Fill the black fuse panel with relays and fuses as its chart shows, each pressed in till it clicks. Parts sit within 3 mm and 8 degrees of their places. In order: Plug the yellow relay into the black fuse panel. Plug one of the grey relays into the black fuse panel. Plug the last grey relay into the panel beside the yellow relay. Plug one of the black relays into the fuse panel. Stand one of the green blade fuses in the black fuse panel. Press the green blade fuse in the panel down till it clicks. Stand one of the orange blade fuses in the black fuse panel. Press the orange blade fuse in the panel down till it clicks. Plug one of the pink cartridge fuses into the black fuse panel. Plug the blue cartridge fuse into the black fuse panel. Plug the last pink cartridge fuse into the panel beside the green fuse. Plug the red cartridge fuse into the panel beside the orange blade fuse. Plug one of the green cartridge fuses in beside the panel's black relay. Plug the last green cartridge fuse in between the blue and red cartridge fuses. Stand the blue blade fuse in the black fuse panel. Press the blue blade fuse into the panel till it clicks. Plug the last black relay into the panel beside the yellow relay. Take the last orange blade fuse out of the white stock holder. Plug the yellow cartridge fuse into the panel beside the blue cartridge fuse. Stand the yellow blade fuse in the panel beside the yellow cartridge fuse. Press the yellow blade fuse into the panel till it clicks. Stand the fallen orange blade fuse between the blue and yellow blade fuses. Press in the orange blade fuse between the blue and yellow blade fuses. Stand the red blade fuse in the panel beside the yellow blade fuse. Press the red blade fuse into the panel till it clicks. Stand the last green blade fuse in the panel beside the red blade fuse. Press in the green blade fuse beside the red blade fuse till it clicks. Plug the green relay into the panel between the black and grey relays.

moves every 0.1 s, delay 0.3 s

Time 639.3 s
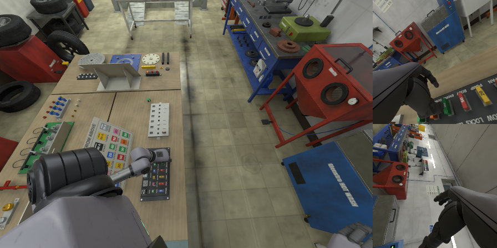C561 R626622216595530497519448584096t515488623i526605624m505606625r484606622l460602603e550621118 L464709298500600500403500474021t514479624i523429625m505457574r489460566l473462559e384631244

hold
hold
L500505499
L499506499500500499500
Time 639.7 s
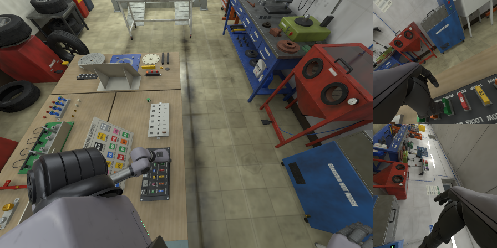C561 R626622216595530497519448584096t515488623i526605624m505606625r484606622l460602603e550621118 L464709298499600500403500474020t514478624i523429625m505457574r489460566l473462559e384631243

L499507498t502500500
L499508498
L500507498
L499507498t502497500
